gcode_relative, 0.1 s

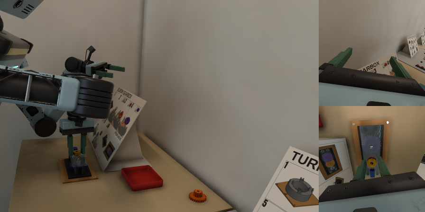R 355 49 68, 0 0 -100, -95 -32 0, 33. L 515 264 348, 84 -53 -6, -54 -82 -18, 110. Base. Camera 367 -894 428, 29 94 -19, 96 -28 7

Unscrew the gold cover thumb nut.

T1 G91 G1 X0.0 Y0.0 Z0.0 A0.1 B0.0 C-12.2 S33.2
